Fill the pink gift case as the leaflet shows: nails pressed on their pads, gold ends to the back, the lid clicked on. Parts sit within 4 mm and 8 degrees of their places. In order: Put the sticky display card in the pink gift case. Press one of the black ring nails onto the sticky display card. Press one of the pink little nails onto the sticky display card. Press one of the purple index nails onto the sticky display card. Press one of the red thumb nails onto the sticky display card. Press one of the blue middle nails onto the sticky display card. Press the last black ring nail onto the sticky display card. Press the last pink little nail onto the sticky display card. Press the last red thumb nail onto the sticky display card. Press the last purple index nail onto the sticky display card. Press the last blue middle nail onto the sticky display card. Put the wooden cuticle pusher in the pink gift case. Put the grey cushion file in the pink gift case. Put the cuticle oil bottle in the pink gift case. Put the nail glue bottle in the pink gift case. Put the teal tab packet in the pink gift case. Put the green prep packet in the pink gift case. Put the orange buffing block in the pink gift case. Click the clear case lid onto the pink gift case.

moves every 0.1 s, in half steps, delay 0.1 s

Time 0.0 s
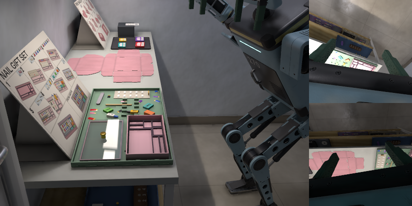C528 R546556564500600500525500403110e549537631 L577553488500600500525500403110e644520458

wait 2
B501502500
B502504499
B502507499
B503509498
B504511498
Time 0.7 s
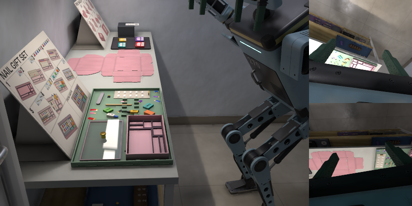C528 R546556562500600499525499403110e548537630 L576553486500600500525500403110e644520456

B505512498
B505514498
B506516497
B507518496
B507520496
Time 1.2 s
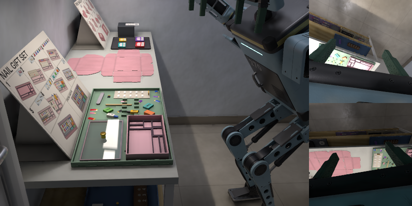C528 R545556555500600499524500403110e548537623 L575553479500600500524500403110e642520448

B508522496
B509524496
B509525496
B510527495
B511528495
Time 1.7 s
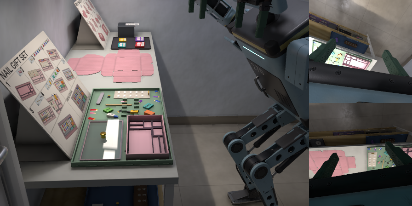C528 R543556543500600499522500403110e548537611 L572553466500600500522500402110e638520435

B511530495
B511531495
B512532494
B513533494
B513535494
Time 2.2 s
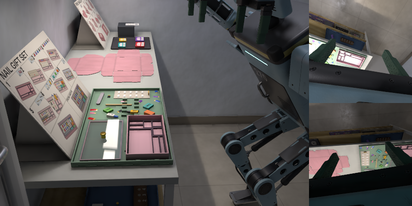C528 R541556529500600499521500402110e546537596 L568553451500600500520500402110e633520418

B513536493
B514537493
B514537493
B514537494
B514538493
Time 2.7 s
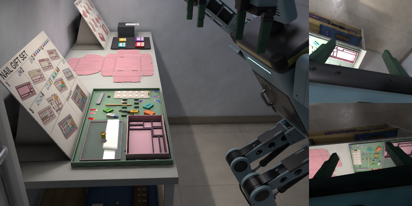C528 R537556510500600499518500402110e545537577 L562553432500600500518500402110e627520397

B515539493
B515540493
B515540493
B515540493
B515539493
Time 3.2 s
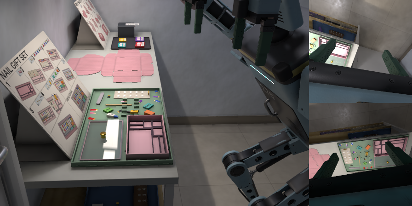C528 R533556488500600500515500401110e542537557 L555553410500600500515500401110e620520375

B515539493
B515540493
B514540493
B514539493
B514538493
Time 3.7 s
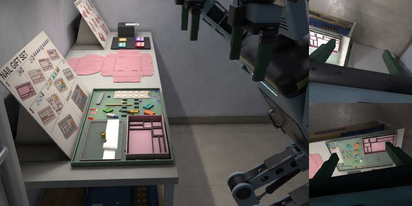C528 R528556468500600500512500401110e539537537 L548553389500600500512500401110e611520352

B514537493
B514536493
B514536494
B514536494
B513534494
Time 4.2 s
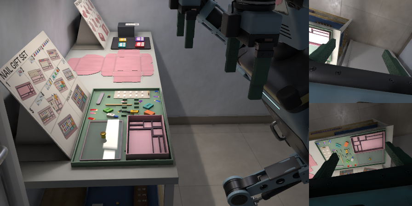C528 R522556450500600499510500400110e535537518 L541553370500600500510500400110e603520332

B512533494
B512532494
B511530494
B511529495
B510528495
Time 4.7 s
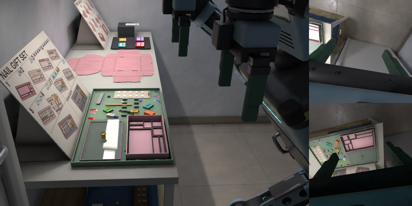C528 R518556435500600500508500400110e532537501 L534553355500600500508500400110e595520314

B510526495
B509524496
B508523496
B508521496
B507519497
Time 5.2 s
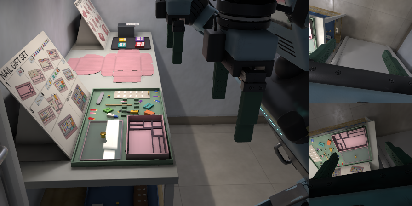C528 R514556422500600500506500400110e529537488 L529553341500600500506500400110e589520300

B506517497
B506515497
B505514497
B504512498
B504510499
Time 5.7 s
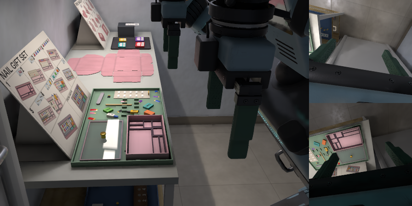C528 R511556414500600500505500400110e527537480 L525553334500600500505500400110e585520291

B503507499
B502505499
B501503499
hold
hold
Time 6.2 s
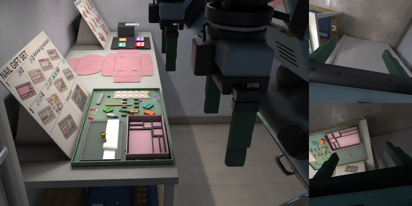C528 R510556411500600500504500400110e526537477 L524553331500600500504500400110e583520287

hold
R499506517
R496514538
R491528573
R487540605500500500460e512538597
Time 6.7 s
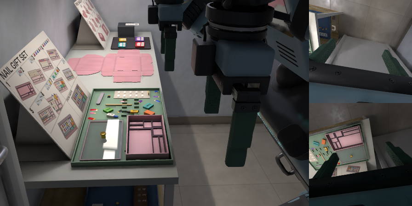C528 R509557415500600500504500400110e526539481 L524553330500600500504500400110e583520287

R486554625500500500460e524548614
R487564632500500500460e533558616
R485574634502500499460e541570612
R484582635502500499460e551574606
R485588636500500500468e562574597
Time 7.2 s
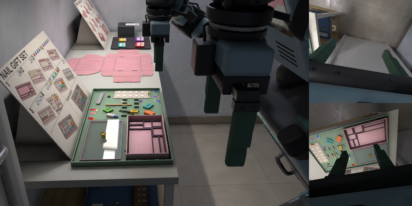C528 R505576452500600500504500400053e533554511 L524553331500600500504500400110e583520287

R486592635e570578588
R485594634e576568574
R485594634
R485590634
R484584632502502499500
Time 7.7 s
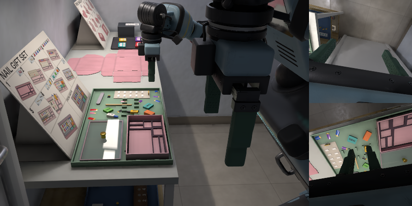C528 R501601490500600499504499400028e553574534 L524553331500600500504500400110e583520287

R484578626
R487570614
R490556584
R492544552
R494530521
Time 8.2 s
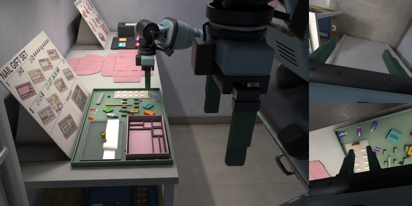C528 R498621519501600500503500400028e568583542 L524553331500600500504500400110e583520287

R497518505
R499508498
R499502498
hold
hold
R503510500
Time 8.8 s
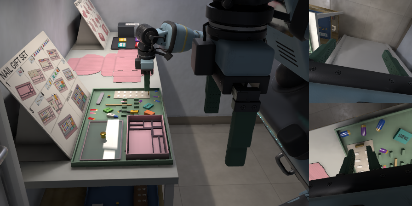C528 R497624521500600500503500400028e569584542 L524553331500600500504500400110e583520287

R504520502
R504524502
R501522502
R500516500
R500508500
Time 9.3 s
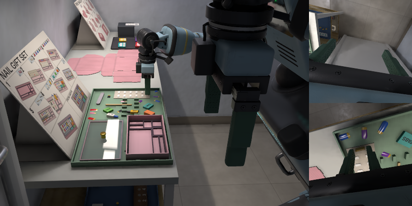C528 R498629521500600500503500400028e570585542 L524553331500600500504500400110e583520287

hold
hold
R500500500501500502484
hold
hold
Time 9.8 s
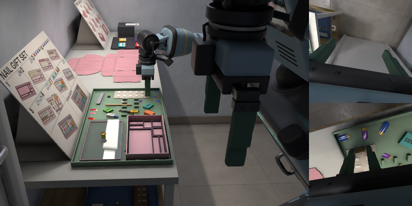C528 R498630521500600501503501400021e570585542 L524553331500600500504500400110e583520287

hold
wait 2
R500490500
R502480496500502500500
R509468482498508501500
R520458462500518500500
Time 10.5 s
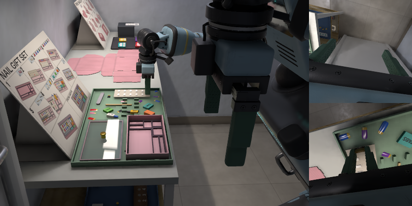C528 R498628521500600501503501400021e570585542 L524553331500600500504500400110e583520287

R537460426499534498500
R550470392499548498500e496486498 Le500500500
R552484376499554498500
R546492372499558498500
R534500371499558498500
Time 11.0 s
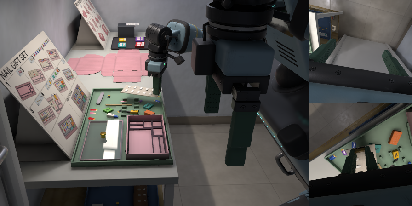C528 R507619502499600501473500404021e569582542 L524553331500600500504500400110e583520287

R520502370499558498500
R504502366499560498500e398476451
R487500359498562501500e385470433
R469504353498564501500e377472408
R452510352499566498500e378476388
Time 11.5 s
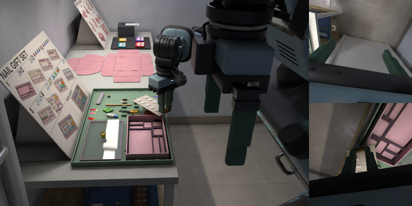C528 R513619466500600501426501433021e545577530 L524553331500600500504500400110e583520287

R440520356497562500500
R435534366498558501500
R443536393498546501500
R460530429500530503500
R478518461500516503500
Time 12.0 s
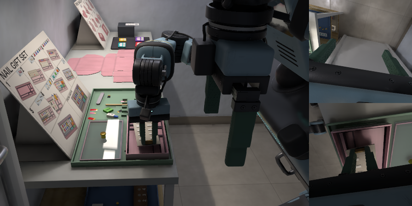C528 R498625425501600500401501488021e518575499 L524553330500600500504500400110e583520287

R490508485498506501500
hold
hold
hold
R497500497
